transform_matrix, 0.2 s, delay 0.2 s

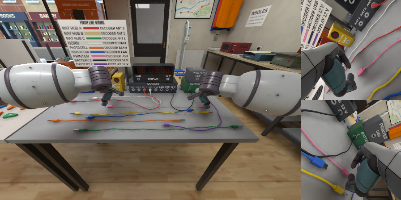R 785 -345 30, 5 -47 -88, 100 -5 8, 9, tips 24 37 133, 26 79 136, 8 55 93. L 788 275 48, 8 40 -91, -100 0 -8, 8, tips 24 -38 133, 26 -78 136, 8 -54 93. Base. Head 0 33. Camera 267 1 400, 84 0 -55, 0 -100 0
right matrix: 0.078 0.996 0.045 0.785 0.883 -0.048 -0.466 -0.345 -0.462 0.076 -0.884 0.030; gripper: 0.009; thumb: 0.024 0.037 0.133; index: 0.026 0.079 0.136; middle: 0.008 0.055 0.093
left matrix: 0.034 -0.996 0.076 0.788 -0.915 0.000 0.404 0.275 -0.402 -0.084 -0.912 0.048; gripper: 0.008; thumb: 0.024 -0.038 0.133; index: 0.026 -0.078 0.136; middle: 0.008 -0.054 0.093
base: 0.000 0.000 0.000
head: 0.000 0.577

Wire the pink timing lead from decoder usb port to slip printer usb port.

right matrix: 0.076 0.996 0.051 0.789 0.874 -0.042 -0.483 -0.344 -0.479 0.081 -0.874 0.011
left matrix: 0.065 -0.996 0.062 0.790 -0.886 -0.029 0.463 0.266 -0.459 -0.085 -0.884 0.023
